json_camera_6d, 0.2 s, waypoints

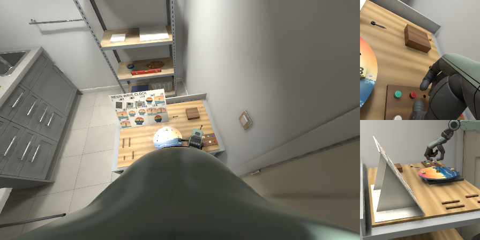R 110 153 967, 0 53 85, 33 -80 50, 12, tips 22 34 129, 23 78 131, 8 53 90, -13 48 80. Base. Camera 968, 0 -53 -85
{"arm": {"position": [0.110, 0.153, 0.967], "rotation": [-0.942, -0.284, 0.177, 0.334, -0.798, 0.501], "gripper": 0.012, "thumb": [0.022, 0.034, 0.129], "index": [0.023, 0.078, 0.131], "middle": [0.008, 0.053, 0.090], "ring": [-0.013, 0.048, 0.080]}, "base": [0.000, 0.000, 0.000]}

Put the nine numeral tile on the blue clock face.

{"arm": {"position": [0.136, 0.145, 0.975], "rotation": [-0.982, -0.156, 0.102, 0.187, -0.833, 0.521], "gripper": 0.012, "thumb": [0.023, 0.034, 0.129], "index": [0.023, 0.078, 0.131], "middle": [0.008, 0.053, 0.090], "ring": [-0.013, 0.048, 0.080]}, "base": [0.000, 0.000, 0.000]}
